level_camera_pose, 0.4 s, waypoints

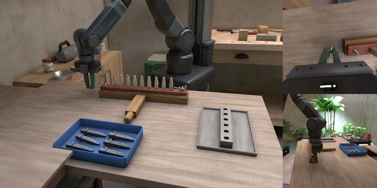R -256 424 1045, 0 100 0, 96 0 -29, 17. Base. Camera 469, -2 41 91, 100 4 0
R436606511500600500596500471017 B500500500

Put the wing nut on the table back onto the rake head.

R439593511500600500586500550000
